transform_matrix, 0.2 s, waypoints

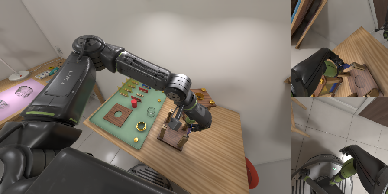R -63 -312 445, 37 52 -77, -37 -67 -64, 96, tips 15 -12 123, 21 106 124, 4 106 125, -13 107 122, -28 104 102. L 329 -103 1035, 13 -2 -99, 6 100 -1, 0, tips 15 -39 124, 25 -50 125, 5 -53 125, -10 -43 56, -22 -42 51. Base. Head 19 48. Camera 94 24 1424, 63 22 -74, 32 -95 0
right matrix: 0.849 -0.375 0.372 -0.063 -0.525 -0.672 0.522 -0.312 0.055 -0.639 -0.767 0.445; gripper: 0.096; thumb: 0.015 -0.012 0.123; index: 0.021 0.106 0.124; middle: 0.004 0.106 0.125; ring: -0.013 0.107 0.122; little: -0.028 0.104 0.102
left matrix: -0.989 0.062 0.131 0.329 0.060 0.998 -0.016 -0.103 -0.132 -0.008 -0.991 1.035; gripper: 0.000; thumb: 0.015 -0.039 0.124; index: 0.025 -0.050 0.125; middle: 0.005 -0.053 0.125; ring: -0.010 -0.043 0.056; little: -0.022 -0.042 0.051
base: 0.000 0.000 0.000
head: 0.329 0.837

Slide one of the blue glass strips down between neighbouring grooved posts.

right matrix: 0.849 -0.374 0.373 -0.063 -0.525 -0.673 0.521 -0.312 0.056 -0.638 -0.768 0.445
left matrix: -0.989 0.062 0.131 0.328 0.060 0.998 -0.016 -0.104 -0.132 -0.008 -0.991 1.032; thumb: 0.019 -0.053 0.119; index: 0.021 -0.041 0.122; middle: 0.005 -0.046 0.122; ring: -0.011 -0.042 0.056; little: -0.021 -0.042 0.051
